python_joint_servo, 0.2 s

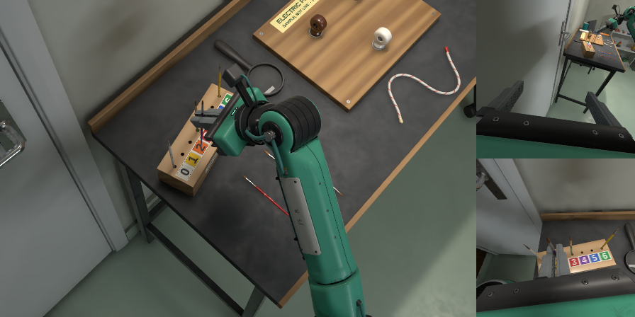R joints -32 49 70 110 -92 84 -28, 368 -669 198, 73 15 -67, 20 -98 0, 4. L joints 25 7 4 132 -104 101 -23, 471 102 253, 25 -90 -35, -97 -26 -3, 110. Torso joints 604. Camera 48 -333 1083, 23 -34 -91, -74 -67 6
right.servo_j([-0.562, 0.849, 1.229, 1.926, -1.609, 1.473, -0.487])
right.gripper.move(0.004)
left.servo_j([0.439, 0.128, 0.064, 2.306, -1.815, 1.763, -0.407])
left.gripper.move(0.110)
torso.move(0.604)

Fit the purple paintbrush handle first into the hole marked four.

right.servo_j([-0.546, 0.904, 1.225, 1.786, -1.593, 1.478, -0.571])
right.gripper.move(0.000)
left.servo_j([0.439, 0.128, 0.064, 2.304, -1.816, 1.763, -0.408])
